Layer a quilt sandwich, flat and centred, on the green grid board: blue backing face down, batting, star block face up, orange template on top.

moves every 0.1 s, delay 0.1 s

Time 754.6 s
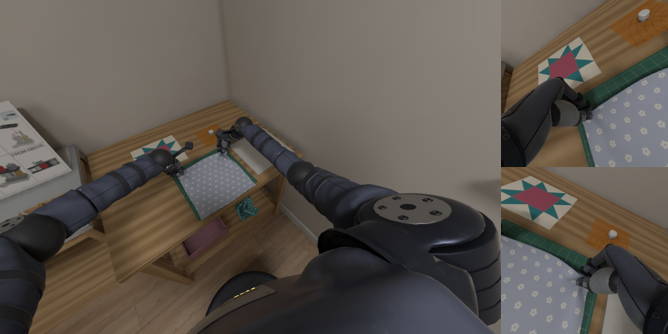C550 R463651397480595478438505579000t516542625i521554627m504549626r488547621l473549610e537603326 L419651368515599505561495421000t515459626i523450626m503452626r488453622l472451610e400579273

R490505511 L491506511500499500500
R494503507 L494503508
L498501503500500500500
hold
hold
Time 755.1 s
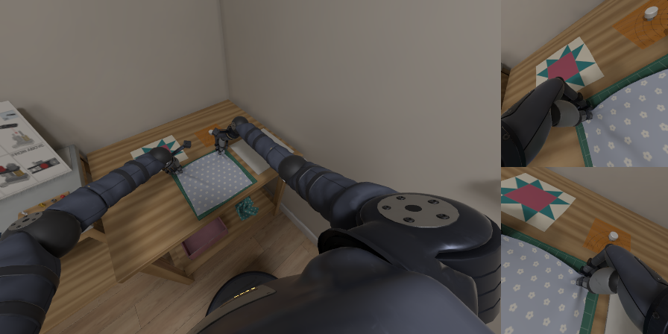C550 R460653400480595478439505579000t516542625i521554627m504549626r488547621l473549610e532600328 L416653371515599505562495421000t515459626i523450626m503452626r488453622l472451610e404580274

hold
hold
hold
hold
R497500504
R495500507
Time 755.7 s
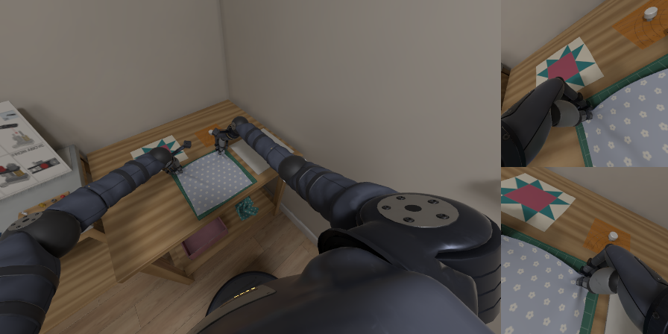C550 R460653400480596478439505579000t516542625i521554627m504549626r488547621l473549610e531599328 L416653371515599505562495421000t515459626i523450626m503452626r488453622l472451610e403580275

R495499505t500506497i500498498m500503499r499507501l499505501 L499499500t501493497i498502499m501497499r499493501l499494501
R498498503t499490500i500511500m500516500r499514501l498514501 L499499501t500509500i500487501m500487501r499483501l498485501
R499497502t499478500i500518500m500521501r499523501l500526500 L499497502t500521499i500478500m500477500r499475500l499478500
R498496503t499477499i500518499m500515499r500517500 L498496503t500523499i499479500m501482500r500481499l501480499
R496493504t500486499m500511499r501510499l501511499 L496493505t500514499i499487499m501487499r501489499
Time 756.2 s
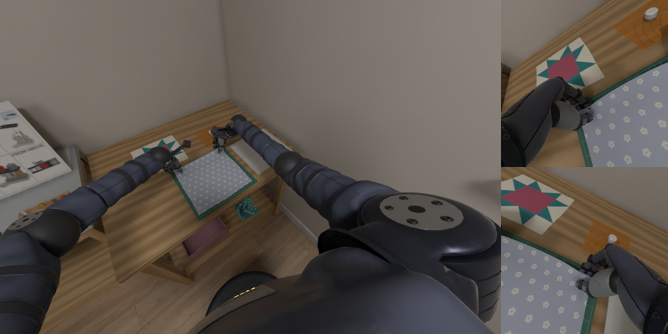C550 R458652403480595478439505579024t515528625i521568626m504567626r486566622l471569611e527596330 L416652372515599505562495421023t515472625i522434626m503434626r486432622l470432610e404579275

R495488505r501506499l501504499 L495489505l502494499
R496481504501500501500 L496480504501500501500e495487501
R498472503502500501500 L499472502502499502500e490483498
R500469500504496499500 L508469495501499503500e488483498
R500472496505492497500 L518473488499499503500e490485498
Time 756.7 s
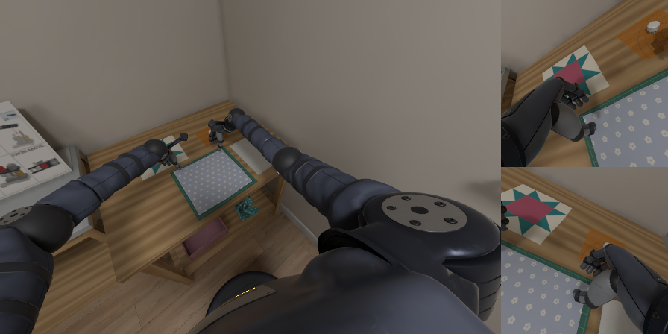C550 R456642405479596480438503579040t515519624i521575625m504574625r487574621l473577609e529593331 L415642374513599507562498422040t515481624i521425625m504426625r487425622l473423609e401573275

R501482493505489494500 L524482483497499503500
R502492491505486492500 L528492481496499502500
R503497490505485491500 L531497479495500502500
R502496490506486492500 L531497479494500502500
R502497490506487493500 L529497480494499502500e506495505
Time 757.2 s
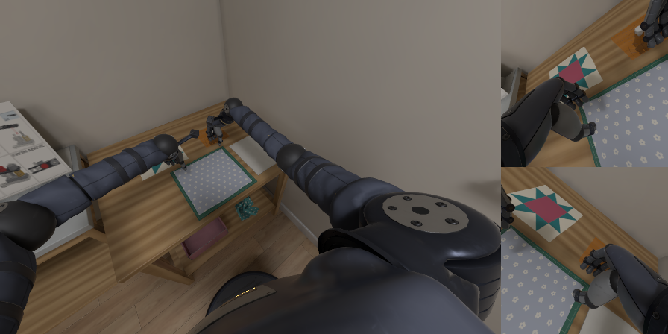C550 R458635401496599487422505562041t515519624i521575625m504574625r487575621l473577609e530592332 L429636363508600501563496423040t515481624i521425625m504426625r487425622l473423609e400570275

R503498491505488494500 L526497481495499501500e506495506
R502498493504490495500 L521498485496499501500
R501499495503493496500 L515499489497500501500
R500499497502496498500 L508499494
L503500498499500500500
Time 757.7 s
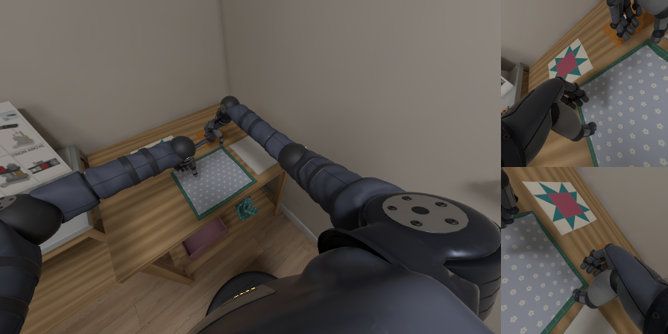C550 R459634397507600496413508548041t515519624i521575625m504574625r487575621l473577609e532592333 L440634355505600494564492424040t515481624i521425625m504426625r487425622l473423609e402569277

hold
L500500500
B500500499
B501500492
B501500479
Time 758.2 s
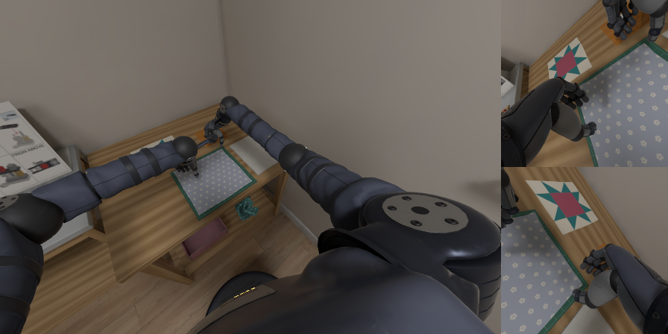C550 R459634397507600496412508547041t515519624i521575625m504574625r487575621l473577609e532592333 L440634355505600494565492424040t515481624i521425625m504426625r487425622l473423609e403569278

R502500501 B502500463
L502500501 B503500450
R503500501 L503500501 B505500440
R502500500 L502500501 B505500433
R501500500 B505500429
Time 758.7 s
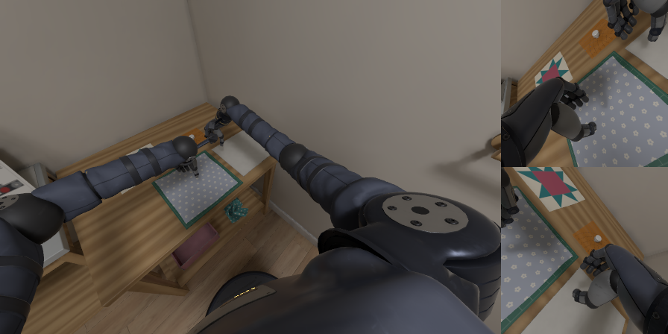C550 R459634397507600496412508547041t515519624i521575625m504574625r487575621l473577609e535592332 L440634355505600494565492424040t515481624i521425625m504426625r487425622l473423609e404569281

B505500428
B505500431
B504500437
B503500447
B503500459
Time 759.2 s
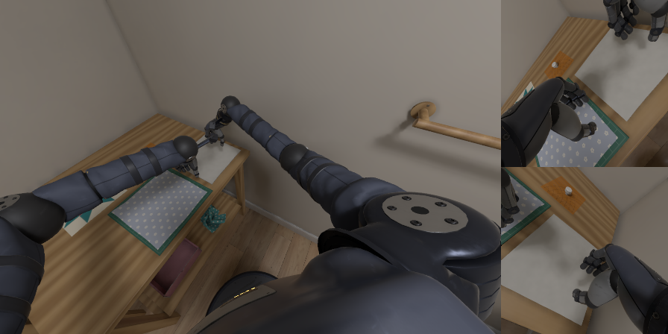C551 R460634397507600496412508547041t515519624i521575625m504574625r487575621l473577609e534592332 L440634355505600494565492424040t515481624i521425625m504426625r487425622l473423609e403569279

B502500474
R498500499 L498500499 B501500489
R497500499 L497500498
hold
R499499499
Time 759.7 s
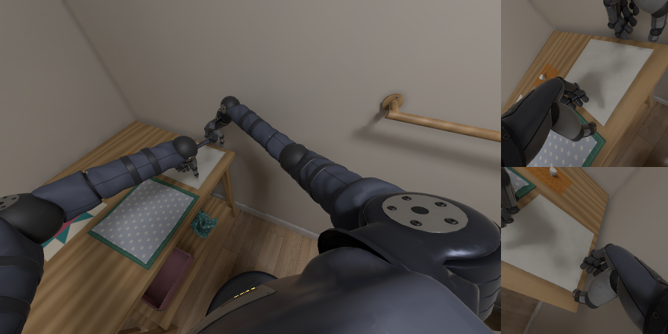C550 R459634397507600496412508547041t515519624i521575625m504574625r487575621l473577609e532592333 L440634355505600494565492424040t515481624i521425625m504426625r487425622l473423609e402569277

hold
hold
hold
L500500500
hold
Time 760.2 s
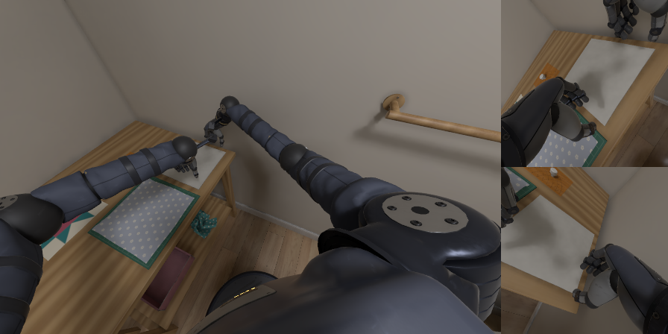C550 R459634397507600496412508547041t515519624i521575625m504574625r487575621l473577609e532592333 L440634355505600494565492424040t515481624i521425625m504426625r487425622l473423609e402569277

hold
R502512500 L502512500
R504525500 L503524501
R504534500 L504533501500501500500
R503535501500501500500 L503536501
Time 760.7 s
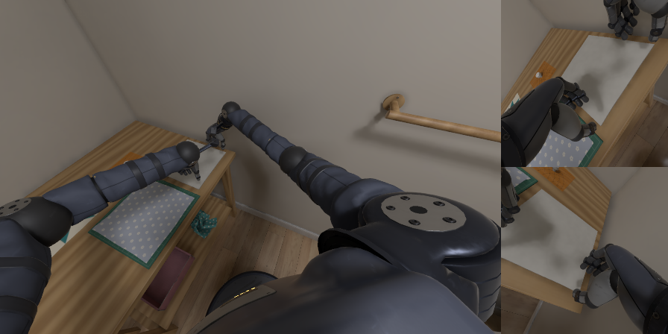C550 R460643397507600496412508547041t515519624i521575625m504574625r487575621l473577609e532595331 L441643355505600493564492424040t515481624i521425625m504426625r487425622l473423609e405574278

R502532500 L502532500
R500525500 L500525500e507510500
R500518500 L500518500
R500513500 L500513500
R500507500 L500507499
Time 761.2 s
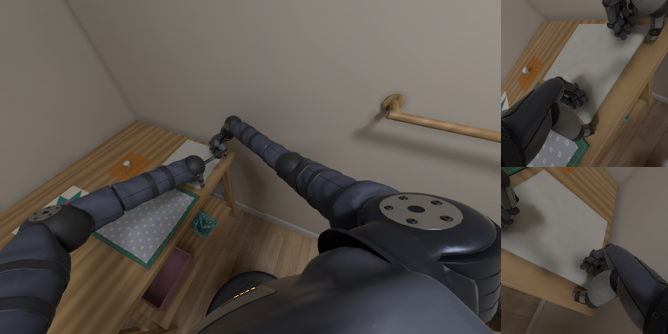C550 R461656397507600496413508548040t515519624i521575625m504574625r487575621l473577609e529597329 L441656355505600494564492424040t515481624i521425625m504426625r487425622l473423609e409580277

hold
hold
R500502500 Li499501500
R501502500
R504502498i499500501 L504502498
R509502496m500501501 L508502496
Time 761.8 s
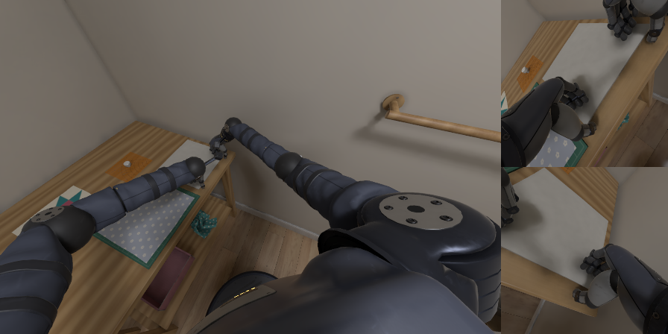C550 R461656397506600496413507548041t515519624i521575625m504574625r487575621l473577609e530598329 L442656355505600494564493424040t515481624i521425625m504426625r487425622l473423609e409580278

R514502495 L513502494
R517502494 L517502492
R520503492 L521502491
R522503491500499500500 L523503490500500501500
R523505491503499506500i500498500 L522504489505499505500i501501500
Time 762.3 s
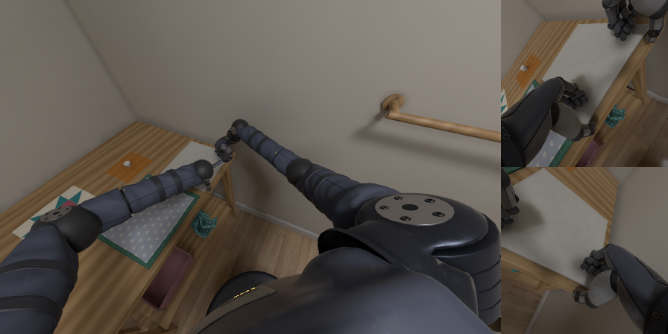C550 R470656394506600497412507548041t515519624i520575626m504575626r487575621l473577609e541603326 L451656352504600495564494424040t515481624i520425625m504426625r487425622l473423609e412582278

R522507491506500512500 L521506489510499509500e512505503
R520507492508500515500i501498499 L518507490513500511500
R516508494508500516500i501497499m500499499r500497500l500497500 L515507492513500512500r500503500l500503500e515515499
R511507496508500516500t500505499i500496499m500498499r500493500l500493500 L511507495513500512500t500495500i500503500m500501500r500505500l500505500e515521495
R507507497508500516500t500503500i500497500m500496500r500497500l500498500 L507507497514500511500t500497500m500503500r500503500l500503500e515523493
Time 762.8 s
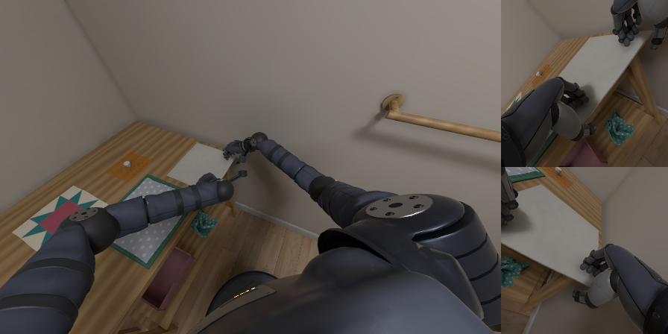C550 R477658390479597512415476546039t515520624i521573625m504575625r487571621l473573609e559614315 L458658348484597518563524426039t515480624i521426625m504425625r487428622l473426609e419588279

R504506498508500516500t500504500i500497500m500496500r500499500l500499500 L504506498514500511500t500497500i500502500m500501500r500503500l500503500e514523492
R503505499508500516500i500496500m500495500r500498500l500498500 L503505498514500512500t500494499i500504499m500503499r500503500l500503500e515523491
R501505501508500516500t500503500i500496500m500495500 L501505500514500512500t500496500i500506500m500505500e516522490
R500505502509500516500t500501500i500499500m500499500r500497500l500496500 L500504501514500512500t500497500i500505500r500504500l500504500e516520490
R499504501509500516500t500505499i500498499m500499499r500497500l500497500 L499503501514500512500t500498500i500504500m500504500e516520490
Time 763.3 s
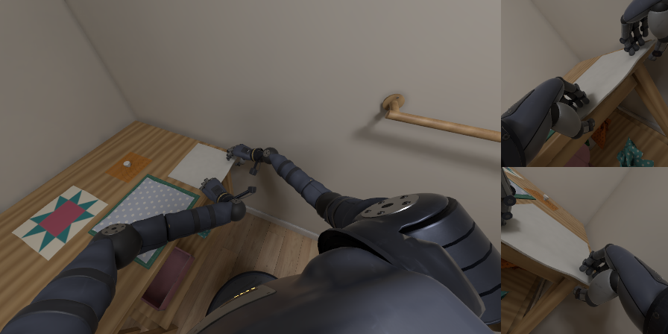C550 R477660390452584526426445539030t515525624i521569625m504570625r488568621l472569609e560621305 L458660349464584542554555437028t515474624i521431625m504430625r487433622l473431609e427600274

R499503501508501515500t500503500i500496500m500495500 L499502501513500511500t500498500i500504500m500505500e516518490
R499502501505501510500m500496500 L499501500508500507500t500499500i500501500m500501500r500502500l500502500
Rt500499501i500500501m500499501r500499500l500499500 L500501500503500503500t500494499i500503499m500501500r500503500l500503500
R500500500t500504500i500499500m500499500r500497500l500496500 L500500500501500501500t500499500i500501500r500503500l500503500
Rt500502500m500498500r500500501l500500499 L500500500t500497499i500503499m500502499r500503500l500503500
